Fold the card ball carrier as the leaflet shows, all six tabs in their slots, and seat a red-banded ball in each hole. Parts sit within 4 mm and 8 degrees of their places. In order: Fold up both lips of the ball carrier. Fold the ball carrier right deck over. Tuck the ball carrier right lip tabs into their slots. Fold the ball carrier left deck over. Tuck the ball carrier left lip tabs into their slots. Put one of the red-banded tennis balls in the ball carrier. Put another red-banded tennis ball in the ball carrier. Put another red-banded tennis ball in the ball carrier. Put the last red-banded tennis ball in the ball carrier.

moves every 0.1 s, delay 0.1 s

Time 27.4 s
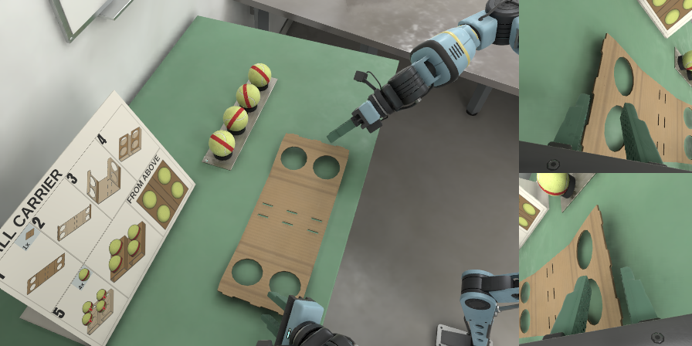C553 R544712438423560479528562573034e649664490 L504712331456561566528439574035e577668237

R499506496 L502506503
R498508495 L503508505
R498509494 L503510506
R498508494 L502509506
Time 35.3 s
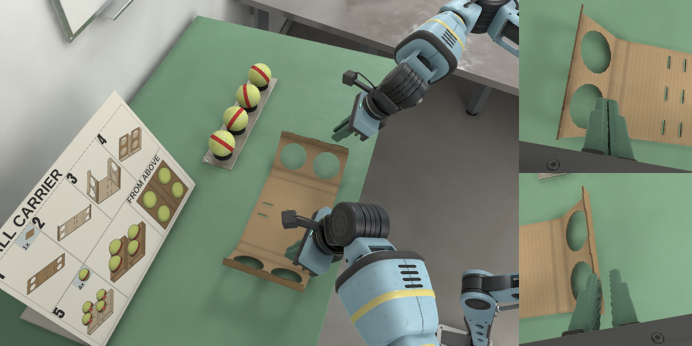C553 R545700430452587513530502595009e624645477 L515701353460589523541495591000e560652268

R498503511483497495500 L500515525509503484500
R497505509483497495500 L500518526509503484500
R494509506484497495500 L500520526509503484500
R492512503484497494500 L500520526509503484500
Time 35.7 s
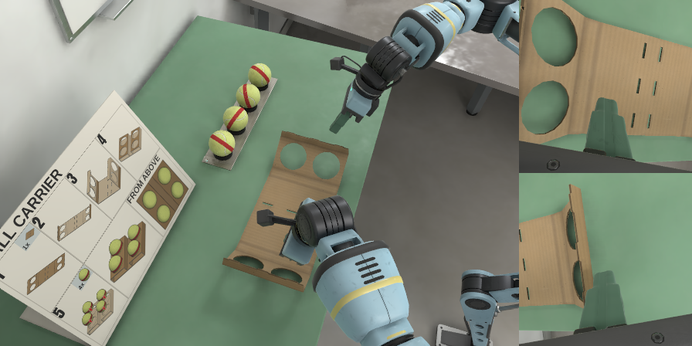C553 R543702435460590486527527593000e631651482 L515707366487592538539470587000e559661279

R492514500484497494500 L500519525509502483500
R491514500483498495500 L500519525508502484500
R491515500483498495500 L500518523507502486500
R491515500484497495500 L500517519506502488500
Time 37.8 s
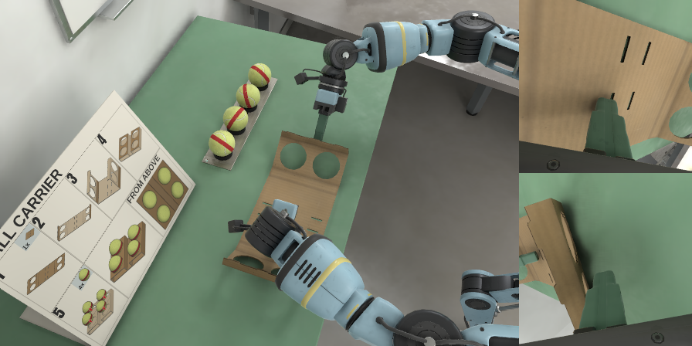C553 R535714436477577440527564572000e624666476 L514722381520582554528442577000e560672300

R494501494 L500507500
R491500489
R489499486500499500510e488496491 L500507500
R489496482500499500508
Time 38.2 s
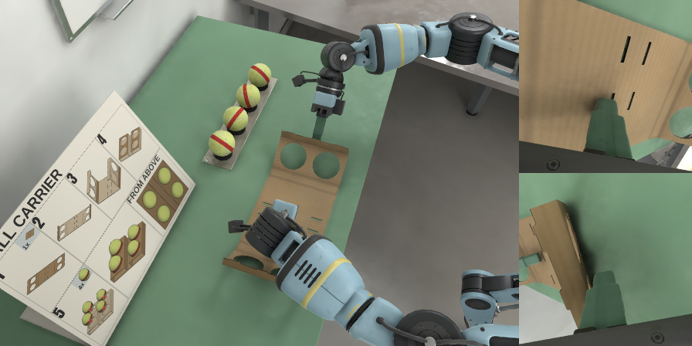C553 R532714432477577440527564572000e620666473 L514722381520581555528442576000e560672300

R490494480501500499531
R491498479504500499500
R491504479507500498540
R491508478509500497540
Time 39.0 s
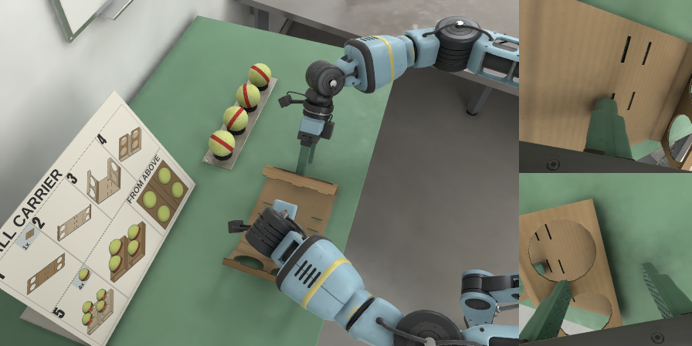C553 R526715416482586453530551581083e609661462 L514722381520581555528442576000e560672300

R494506486504500499500
R497507492503500499500
R498506496
hold
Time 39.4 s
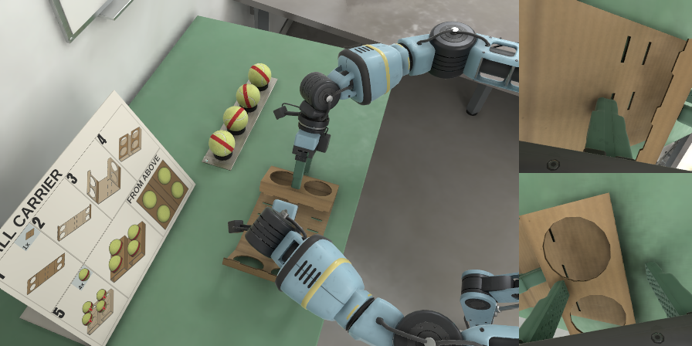C553 R523718410484589458531545584084e605660456 L514722381520581555528442576000e560672300

hold
hold
R499503497499500500493 L500508500
R499502494498500500486 L500509500
R499502491499500500500
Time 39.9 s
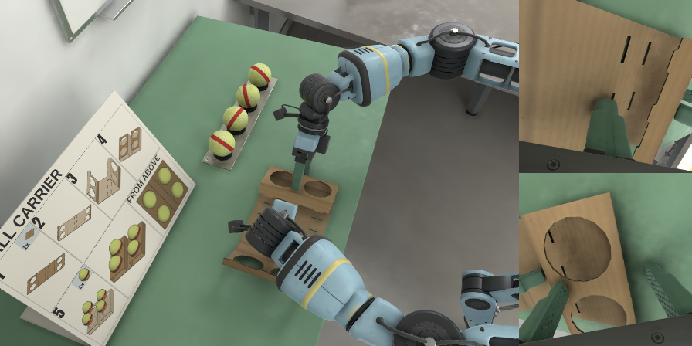C553 R523718409484589458532545584075e604661456 L514722381520581555528442576000e560672300

R499501492501500500500 L500509500
R498500493504500499500
R497499494506500498500
R496498493505500498500
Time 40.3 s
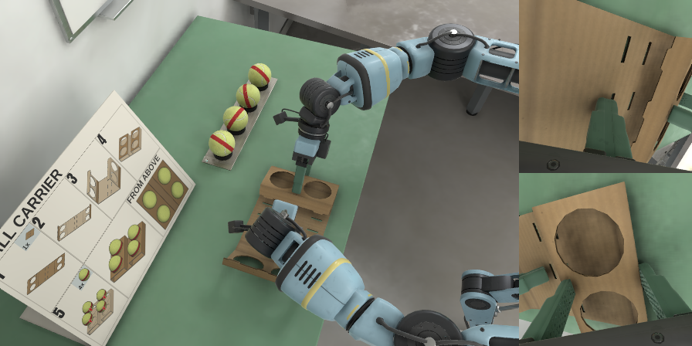C553 R523718407485590460532543585070e603660454 L514722381520581555528442576000e560673300

R496498493503500498500
R496498492502500499500
R496499492
R496500491503500499500
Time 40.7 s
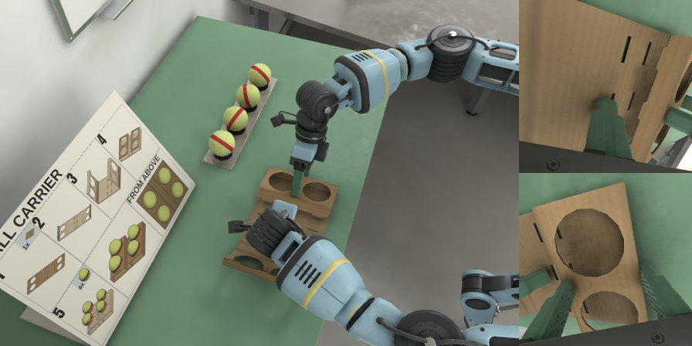C553 R522717405487593466533536587071e601658450 L514722381520581555528442576000e560672300

R496500491505500498500
R496500492505500498500
R497499494504500499500
hold
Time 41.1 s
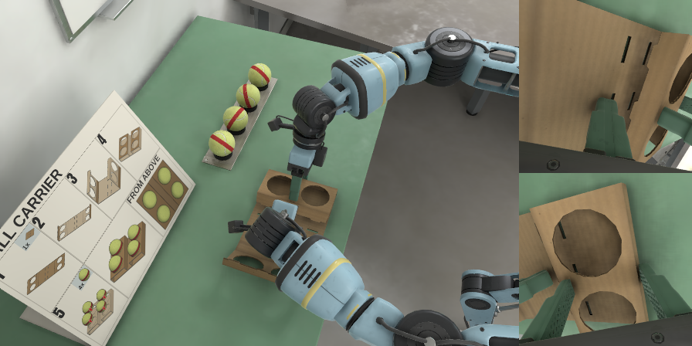C553 R522717403490596474535528590071e598656444 L514722381520581555528442576000e560672300

R498498496
R498499497499500500500
hold
hold
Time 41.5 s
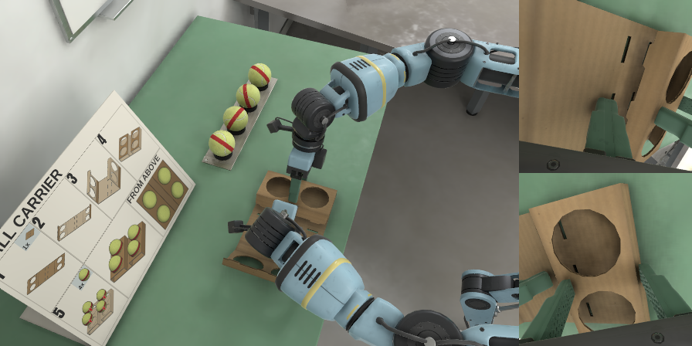C553 R521717402490597476535526590071e598656444 L514722381520581555528442576000e560672300

R499501498502500499500
R499502499505500498500
R499504499507500497500 L500507500
R500504500507500497500 L500503500
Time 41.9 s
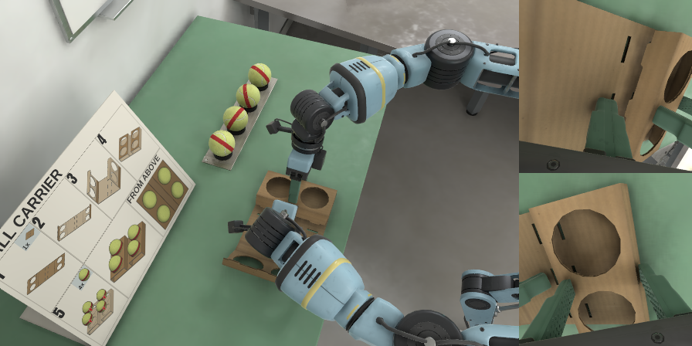C553 R521718402492598481535521591071e596655440 L514722381520581555528442576000e560672300

L501498499499500501500
R500502500501500499500 L502492498499499502510
L504488496499497506509
L506488493498495510510
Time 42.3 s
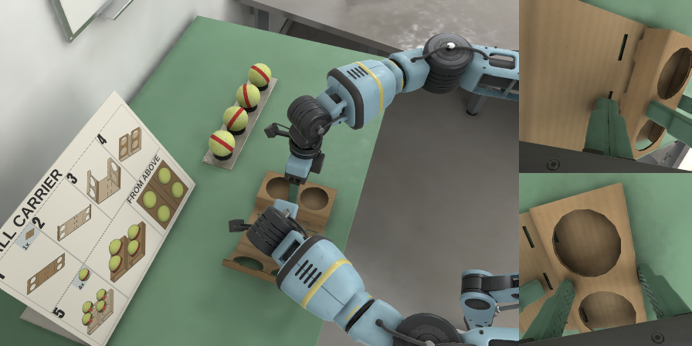C553 R521719402495599486535515592070e595655438 L515721381518582554528443577006e560672298

L510490490498494514500
L512491489498493516512
L513492489498492517500
L514492489498492517510
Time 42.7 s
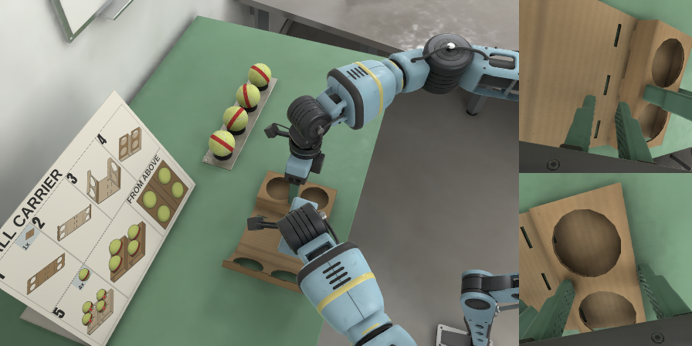C553 R521719402495599486535515592070e595655438 L519716377497585552532451581025e559669282

L514492489498493517500
L514491491498493517513
L514493497497493516500e500491495
L513495504495494516518
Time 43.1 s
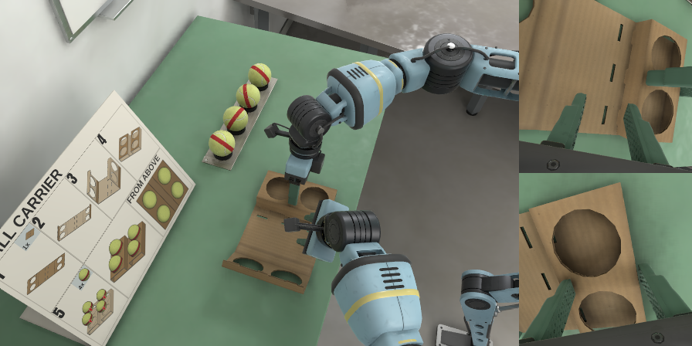C553 R521719402495599486536515592070e595655438 L526712372466582547533464587048e560663272

L513497515493496517500
L512500522491497517521
L512500526490498516500
L512500527490498515520e498497547
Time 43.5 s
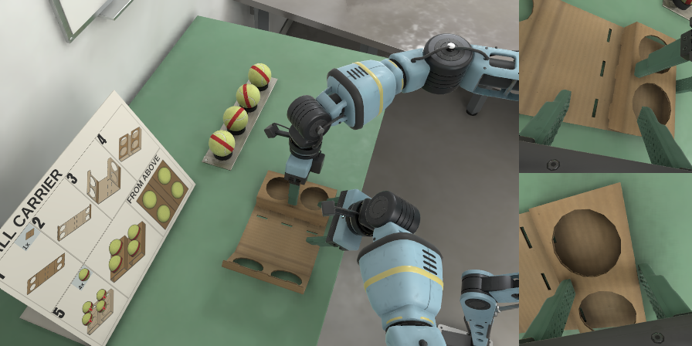C553 R521719402495599486536515592070e595655438 L530712377447576537534480592081e559663281

L511501529492498513500e501498548
L509502530494499511510e503499543
L506503525496499506500
L503502518
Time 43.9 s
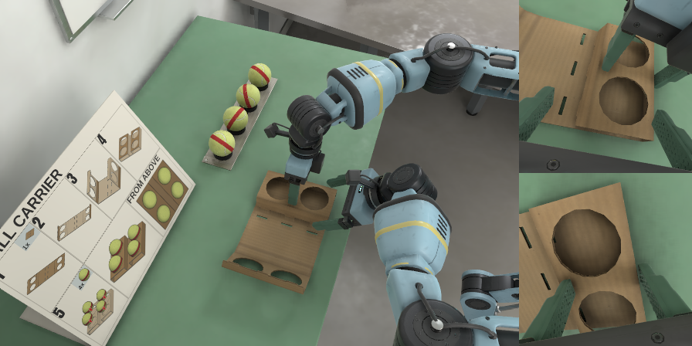C553 R521719402495599486536515592070e595655438 L535712389432568527534498594108e559662300

L501501510500500501500
hold
hold
hold
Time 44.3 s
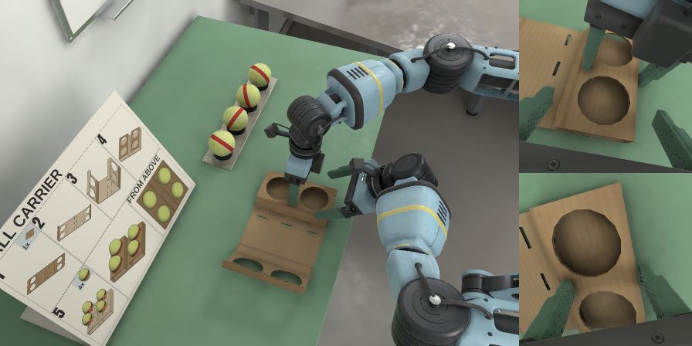C553 R521719402495599486536515592070e595655438 L536713394430567525534500594108e560663306

L500503499
L499506497500500500497
L499509497
L499512497501501499500
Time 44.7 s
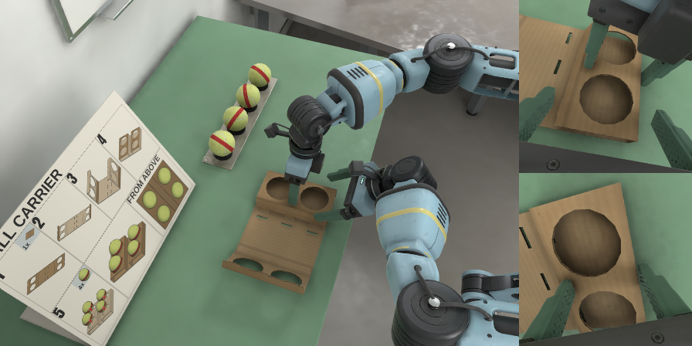C553 R521719402495599486536515592070e595655438 L535714394430567525534500594105e560664306

L499514498
L499515499502500499500
L500513500
L500511500
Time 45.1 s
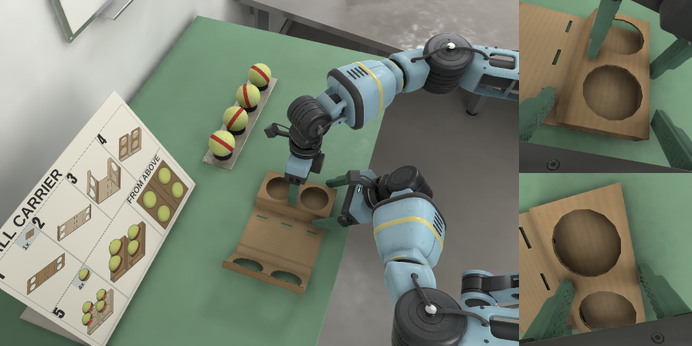C553 R521719402495599486536515592070e595655438 L535720393431567527534497594105e560667304

L500508500
L501505500
L501505500
R499501500
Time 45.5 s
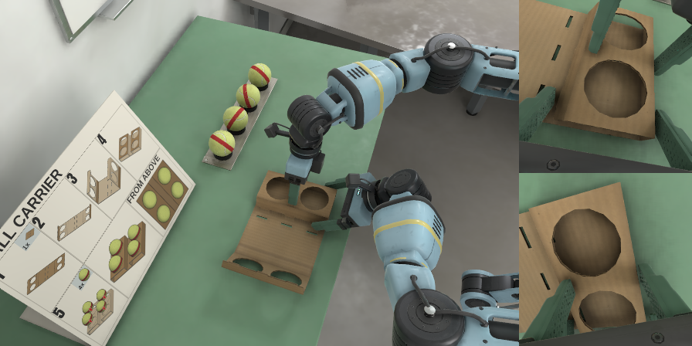C553 R521719402494599486536515592070e595655438 L535722393430566527534498594105e560669305

L500505500
hold
L500504500
R500502500 L500501500
R500503500 L500498501501500499491
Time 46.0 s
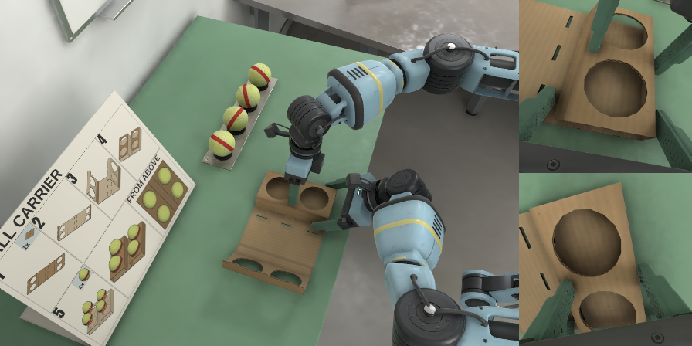C553 R521719402495599486535515592070e595655438 L535722393430566526534499594105e560669305

L500498501
L500499501501500499500
R500502501
L500499501501500500490
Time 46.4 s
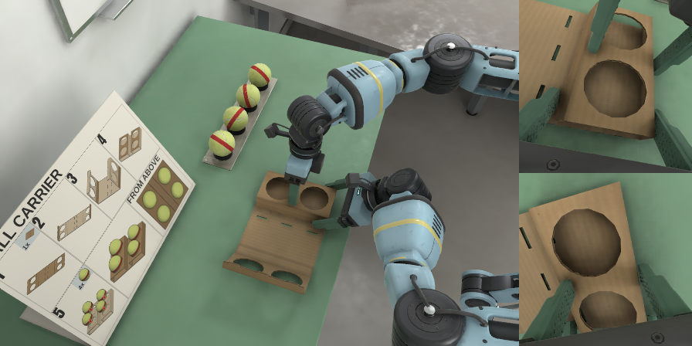C553 R521719402494599486535515592070e595655438 L535722393431567527534498594097e560669305

L501499501
R500503502 L500500501500500500490
L501500502
L501500502
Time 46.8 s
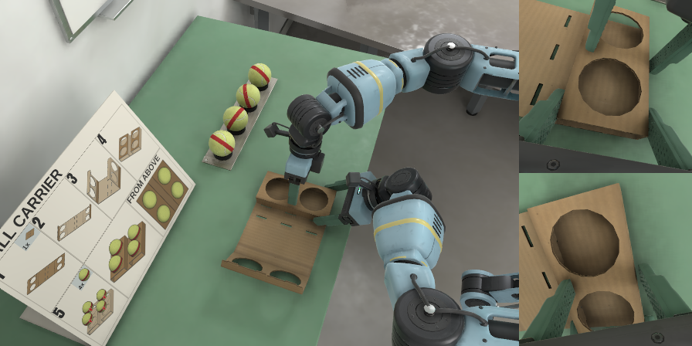C553 R521718402494599485535516592070e595655438 L535722394430567527534498594084e560669305

hold
hold
L501500501500500499490
hold
hold
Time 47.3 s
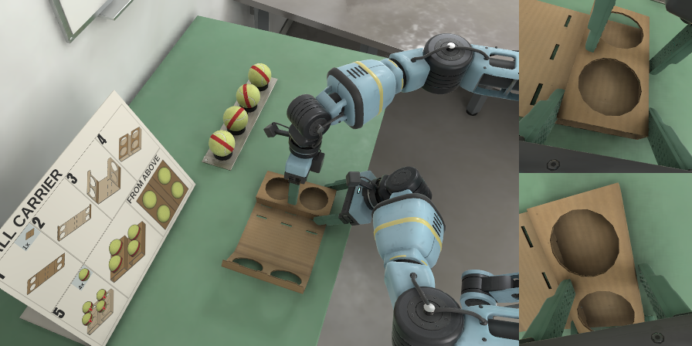C553 R521718402494599485535516592070e595655438 L535722394430567527534498594084e561669306

R500503500
R500504500 L500501500
hold
L500501500500501500519
R500502500499500500500
R500499501497500501500 L500499499e499495500
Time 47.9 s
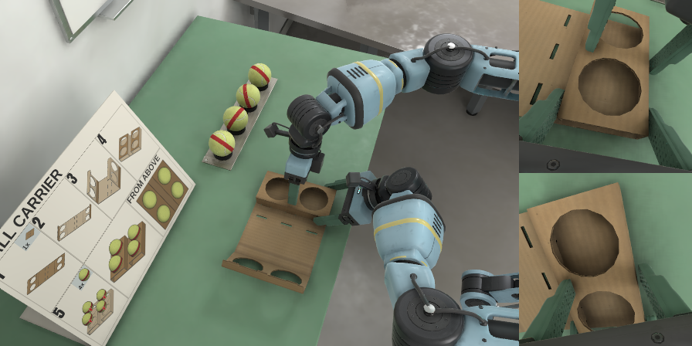C553 R521719402494599485535516592070e596655438 L536722394430566527534497594101e561669305

R500497501493500503500 L499498498
R500496501490500504500 L499497499
R501497501492500503500 L500498499
hold
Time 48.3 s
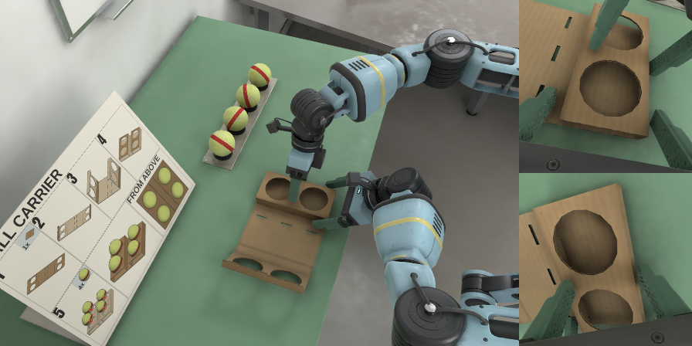C553 R521718403490596475534527590070e598656443 L535721394431567527535497594103e560668305

hold
hold
hold
L500497501
L500492500
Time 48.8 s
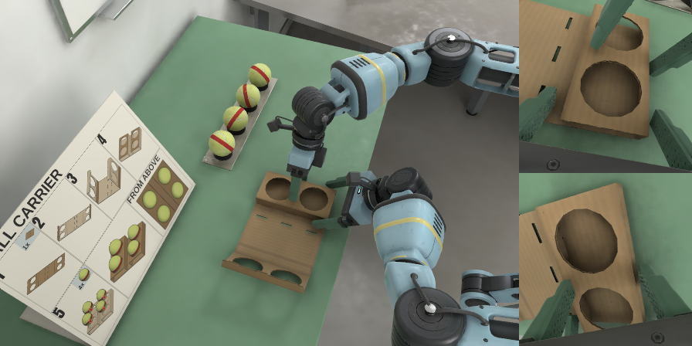C553 R521717403490596473534529590070e598656445 L535721393431567527535497594103e560668305

L500486499
L498482496500500499489
L494480487500500498500
L491480477500500498473
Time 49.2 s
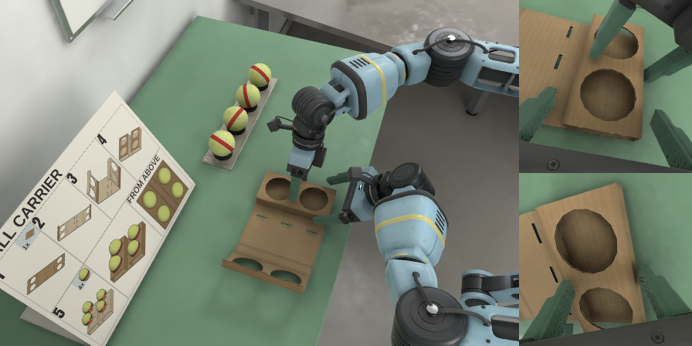C553 R521717403490596473534529590070e598656445 L535715393431567528535497594102e560665304

L487482465499500497500e495483463
L483483457499500495480
L481483454500500495500
L482484454500500495480
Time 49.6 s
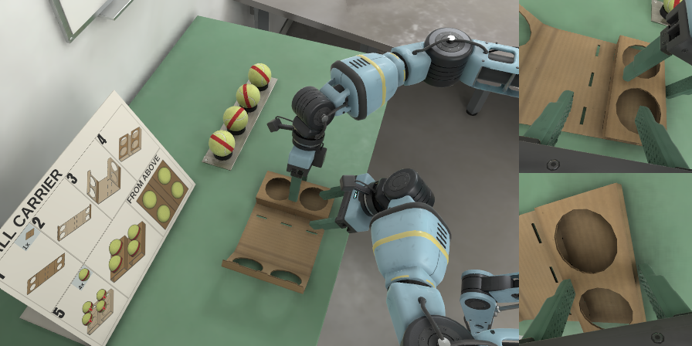C553 R521717403490596473534529590070e598656445 L529706377435571527535496594058e558657283

L482485453500500495500e507487454
L481485454500500495483e510486454
L481488457501501493500
L481493460502502490490
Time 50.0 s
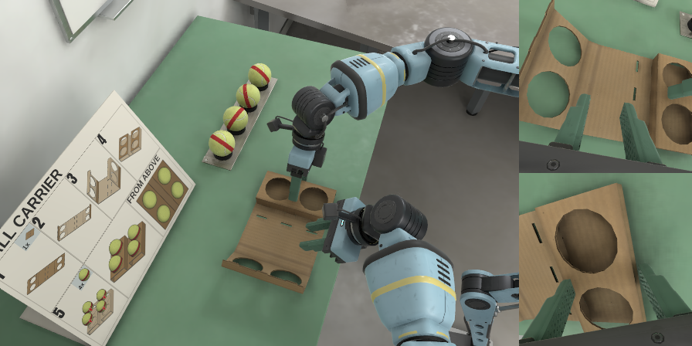C553 R521717403489596473534529590070e598656445 L521700357440575528535493593027e562653263

L481498464503503487500
L481501468505504485492
L480504471506505484500
L480505472507505484492
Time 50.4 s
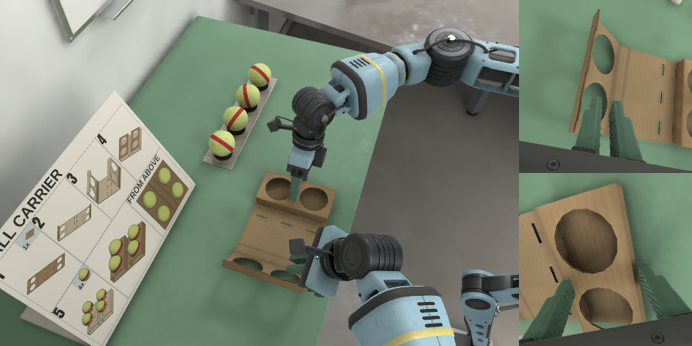C553 R521717403490596473534529590070e598656445 L513699342458584536537480591008e567653252

L482507475507505484500
L484508480507505483500
L487512491507506483500
L489516500507506484500
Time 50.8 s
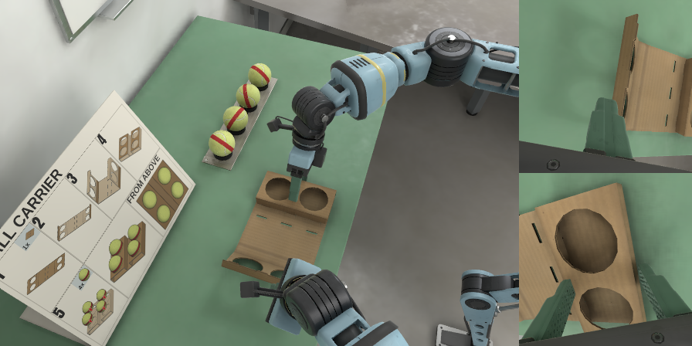C553 R521717403490596473534529590070e598656445 L505701333482586547536461585000e566657252

L490519505507505484500
L491519507506505483500
L492518508506505484500
L492516507506504486500
